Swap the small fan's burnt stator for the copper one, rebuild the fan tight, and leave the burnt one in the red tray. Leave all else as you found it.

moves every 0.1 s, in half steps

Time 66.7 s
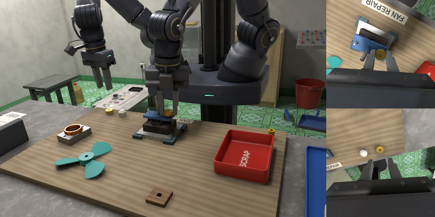C524 R446570461503600506420499561035e437473526 L498577414494600503600507497025e549467449

L503498501508376497500
L503498501509376497500
L503500501509374495500
L503500501509376495500
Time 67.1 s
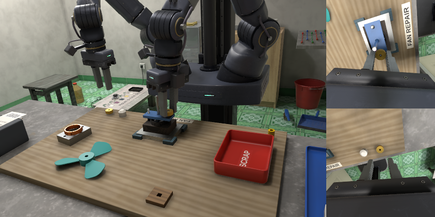C524 R446570461503600506420498561035e437473526 L498577414493600503566502575025e543467456

L503500501509374495500
L503498501509384497511
L503498501508422497500
L503498501504466499500
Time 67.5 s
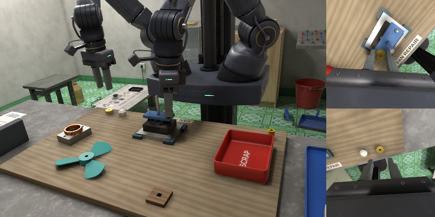C524 R446570461503600506420499561035e437473526 L498577414493600503496497600029e536468463

hold
hold
hold
L503494501498550501500
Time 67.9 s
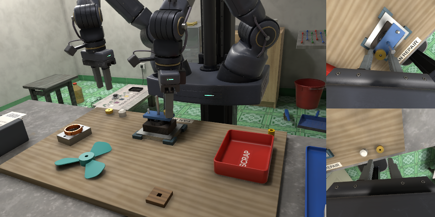C524 R446570461503600506420499561035e437473526 L498576414493600503495497600036e536469463

L503488501494600502500
L504482501491626505500
L504482501491626505500
L508488499491626505500
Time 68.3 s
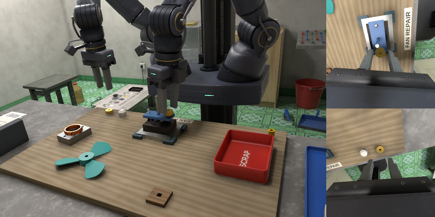C524 R446570461503600506420499561035e437473526 L498573414493600503572503569036e544466457

L509496497491624505500
L509500497491626505500
L506498498491624503500
L504498501491624503500
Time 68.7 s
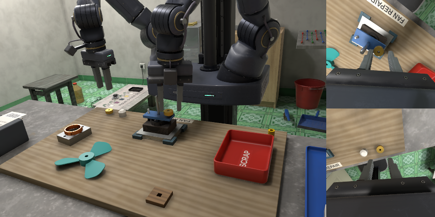C524 R446570461503600506420499561035e437473526 L499573413493600503599507487036e551466449

L503498501491628505500
L503500501491624505500
L503500501491626503500
L499498503491626503500
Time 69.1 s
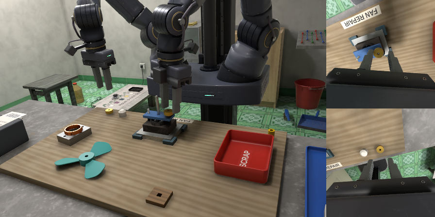C524 R446570461503600506420499561035e437473526 L499573413493600503552506415036e557467442

L495498504491628503500
L496502506491626505500
L496508506491626505500
L499512503491626503500e511518471
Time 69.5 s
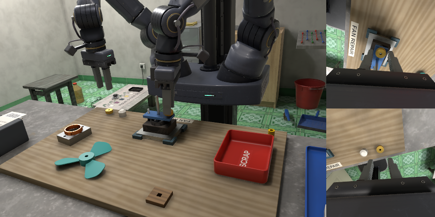C524 R446570461503600506420499561035e437473526 L498574414493600503466501406036e562470436

L499514503491626503500e508520469
L501510502491624505500e514520469
L503504501493618505477
L503500501494576502500
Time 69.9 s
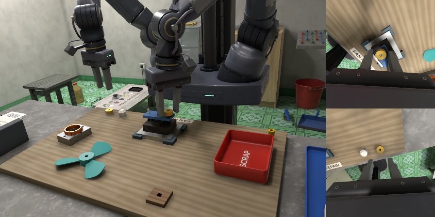C524 R446570461503600506420499561035e437473526 L498576414493600504408495462036e565474430

L503500501498522501500
L501502502502456499500
L501500502506406498500
L503500501509380497500
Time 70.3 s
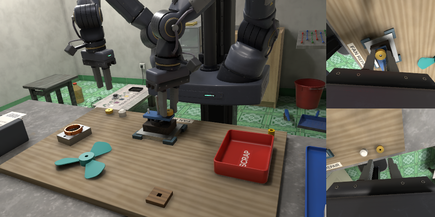C524 R446569461503600506420498561035e437473526 L498576414493600503428497431025e563473431

L503500501509376497500
L503500501509372495500
L503498501511372494500
L503498501511374496500
